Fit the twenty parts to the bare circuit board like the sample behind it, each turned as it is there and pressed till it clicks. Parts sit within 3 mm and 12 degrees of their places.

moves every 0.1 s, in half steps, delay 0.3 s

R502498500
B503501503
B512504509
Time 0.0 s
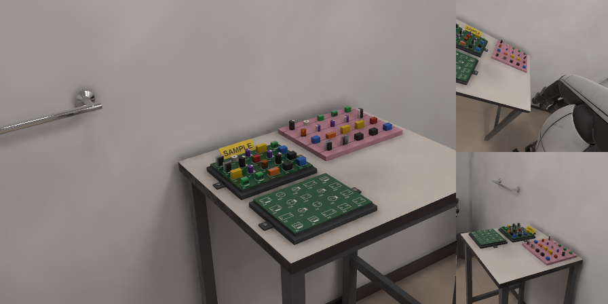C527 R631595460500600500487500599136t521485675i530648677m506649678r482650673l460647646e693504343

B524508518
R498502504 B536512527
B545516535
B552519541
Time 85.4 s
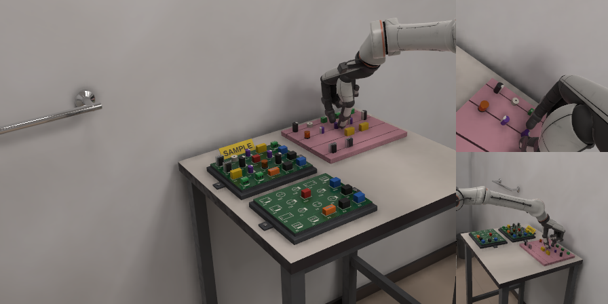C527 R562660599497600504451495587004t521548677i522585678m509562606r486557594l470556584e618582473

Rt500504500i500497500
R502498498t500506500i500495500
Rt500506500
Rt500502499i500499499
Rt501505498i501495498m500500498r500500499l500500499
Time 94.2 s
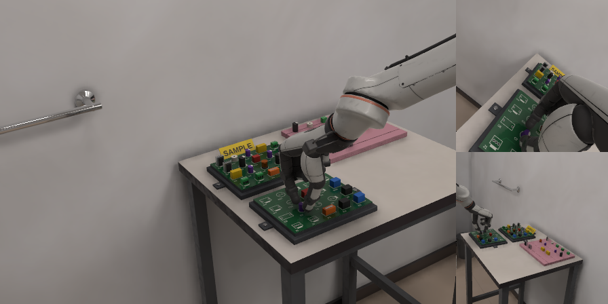C527 R525657494497600504444495583004t522549676i524585678m510564590r486561580l469560572e627549416

R518494615500504500500i499501500m499498510r500499507l501499505
R522496625r500499504l501499503
R522498629502504502500m499502505r500500503l501500502
R522498627502504502500m500500503
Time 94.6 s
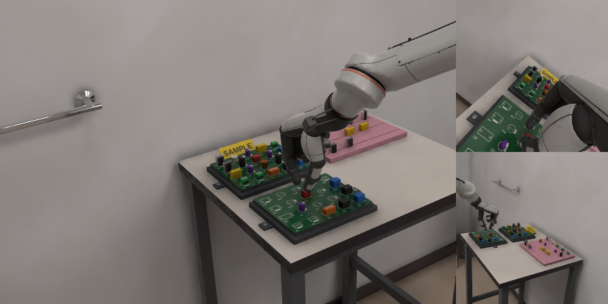C527 R527651506497600504444495583005t522548676i523584678m510564594r486559583l469557576e626550419

R522498627502504500500m500500503r500500503l500500502
R520498627504504500500m500500502r500500503l500500502
R520498629504504502500m500500502r500500503l500500502
R520498625502504502500l501500502
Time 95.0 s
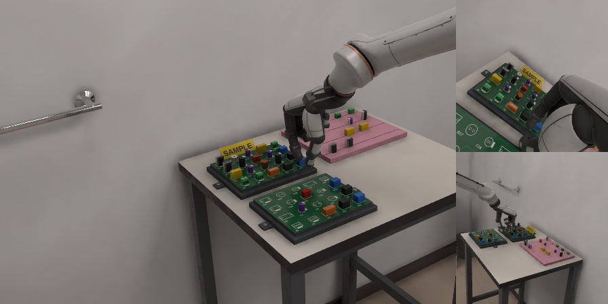C527 R531651534497600503447496584005t522548676i523585678m509563602r486558589l469556581e619554432

R522496627502506502500r500499502l501500502
R520498617m500500501
R517498599504504500500l500499501
R512498576
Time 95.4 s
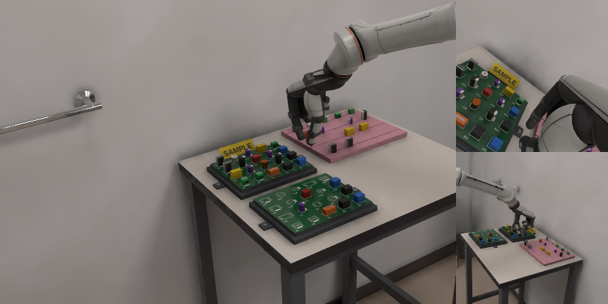C527 R536651561497600502448497586004t522548676i523585678m509562605r486558593l469556583e614563449

R508500552
R505500530504502502500
hold
hold
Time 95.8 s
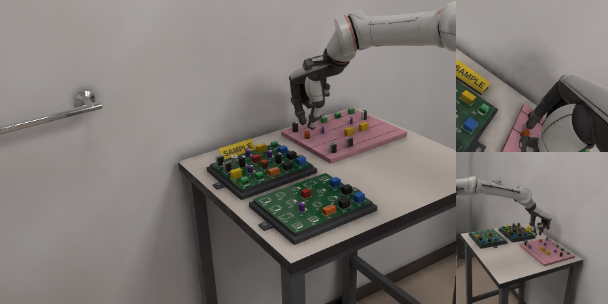C527 R539651583498600502450497587004t522548676i523585678m509562606r486557594l469555585e610576464

R502498498
Rt499498501i499501500
R502506500
R500518498
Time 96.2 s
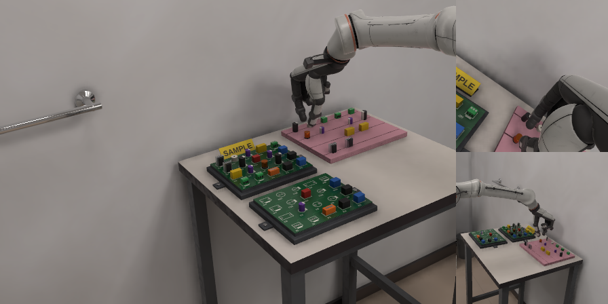C527 R540651587497600504451495587004t522548676i523585678m509562606r486557594l469555585e610578466

R500528498
R500530498
R502526500
R502522498
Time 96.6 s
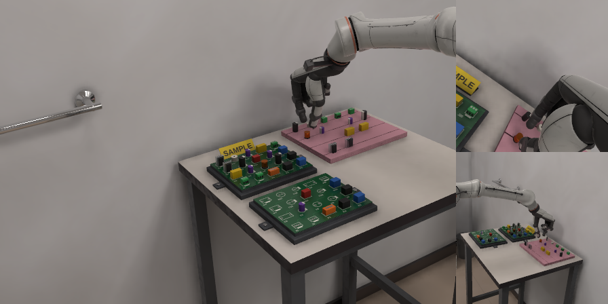C527 R540653587497600504451495587007t521546677i522586678m509562606r486557594l469555585e610579466

R502510498
hold
hold
Rt500503500i500498500
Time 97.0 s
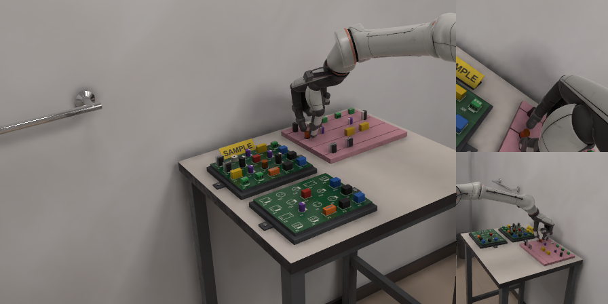C527 R540659587497600504451495587007t521546677i522586678m509562606r486557594l469555585e609579467

Rt501507500i501494500
hold
Rt500503500i500498500
Rt500505498i501495498m500500499r500500499l501500499
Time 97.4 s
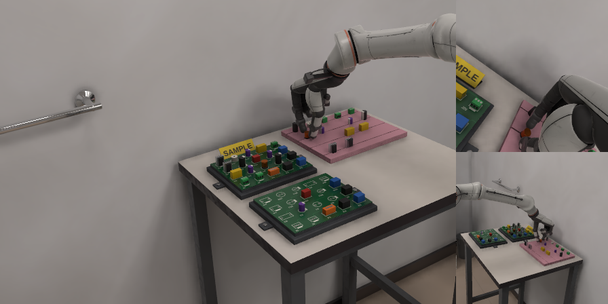C527 R540660587497600504451495587005t521547677i522585678m509562606r486557594l469555585e609579467

Rt501509497i502490497m500500496r500500496l501501497
Rt501512496i502487496m500499495l501501496
Rm500500495r500500496l501501496
Rt501512496i502487496m500500495r500500496l501501496
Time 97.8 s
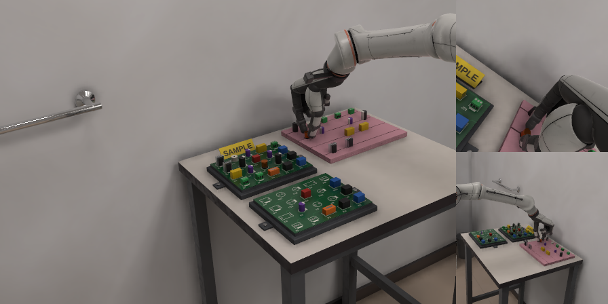C527 R540660587497600504451495587002t521550677i523583679m509562605r486557593l470555584e609579467

Rm500500496r500500496
Rm500500496r500501496l500501497
Rm500500496r500501496l500501497
hold
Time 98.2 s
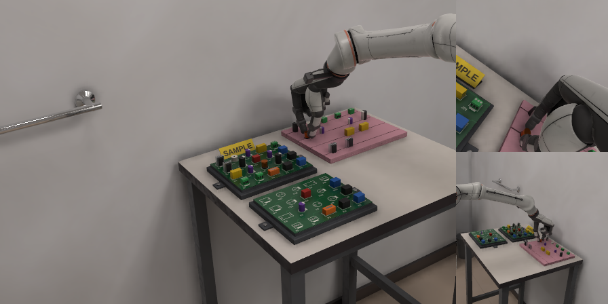C527 R540660587497600504451495587000t521551677i523582679m509562599r486557588l470557579e609579467

Rm500500496r499501496l500501497
Rm500500496l500501497
R502498496
Rm500501497r500502498l500501498
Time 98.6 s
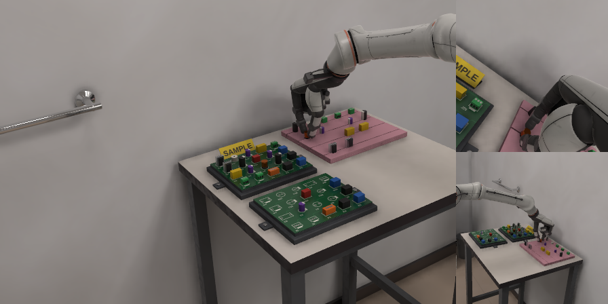C527 R540660587497600504451495587000t521551677i523582679m509562594r486558584l470558575e609579467

hold
hold
R500482500r499502499
R500464496
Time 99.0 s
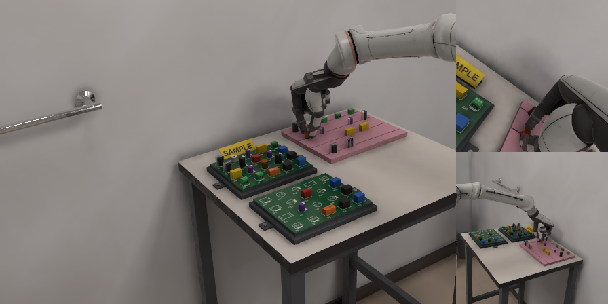C527 R540660586497600504451495587001t521551677i523582679m509563590r486559580l469559572e609579466

R501446482
R500442460
R498458424
R497482392
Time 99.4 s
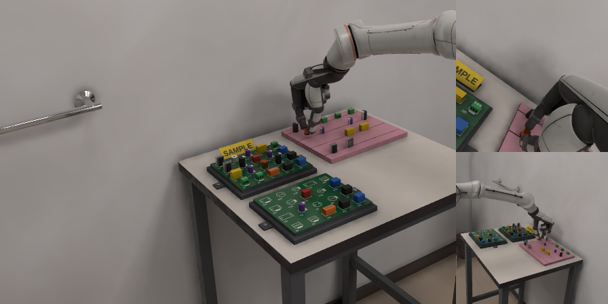C527 R540655586497600504451495587001t521551677i523582679m509564589r485561579l469560572e610579466

R494494374
R494498370
R496500372
R496500370
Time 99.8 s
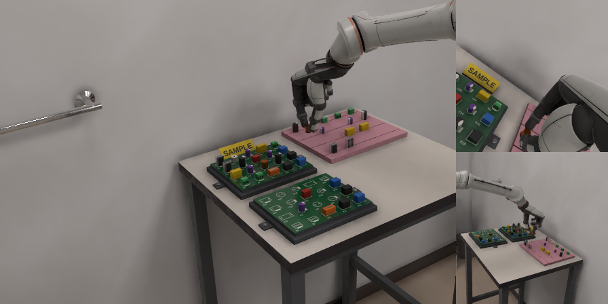C527 R538648568496600505451494587001t521550677i523582679m509564589r485561579l469560572e613567454

R496500372496498500500
R494500370
R494500370
R494500370
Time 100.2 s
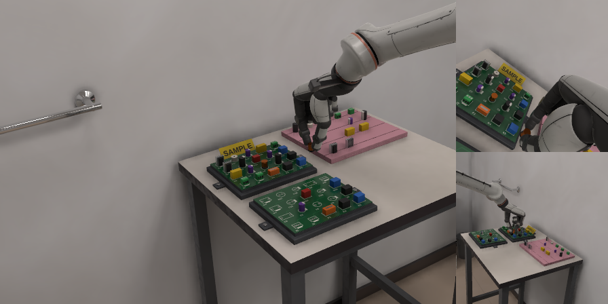C527 R537648540496600506451493587001t521550677i523582679m509564589r485561579l469560572e620555435

R496502382
R497504400
R498518426
R498530456t502512497
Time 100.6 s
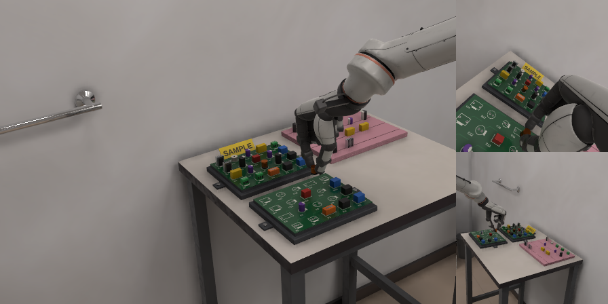C527 R535648513496600505451493587001t521550677i523582679m509564589r485561579l469560572e628549419

R499534478
R500526492
R502514498498498500500
hold
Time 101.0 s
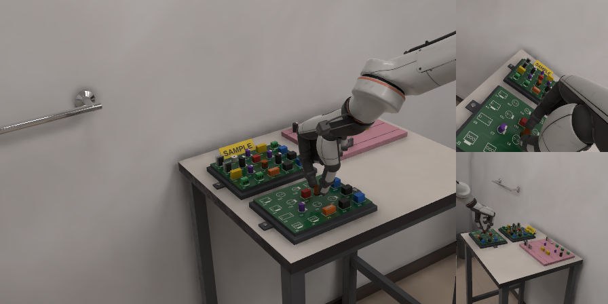C527 R534652499496600505451494587001t522550677i523582679m509564589r485561579l469560572e633548413

hold
hold
hold
R502498502
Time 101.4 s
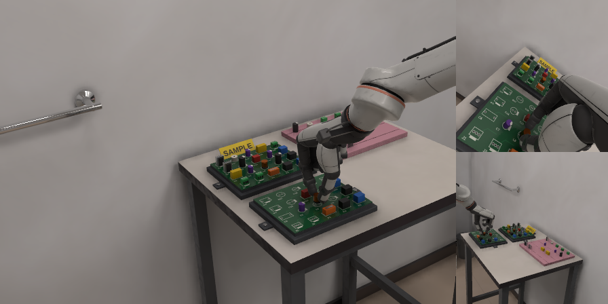C527 R534655498496600504450495587001t522550677i523582679m509564589r485561579l469560572e632548414

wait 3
R502500502
R502502504
R502502502
R502502500
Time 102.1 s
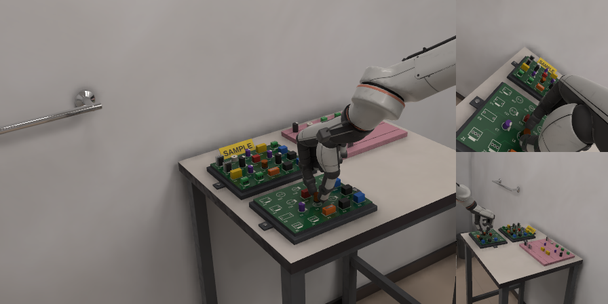C527 R534655499496600504450495587001t522550677i523582679m509564589r485561579l469560572e632548414

R502504500
R502504500
R502504500
R502506500
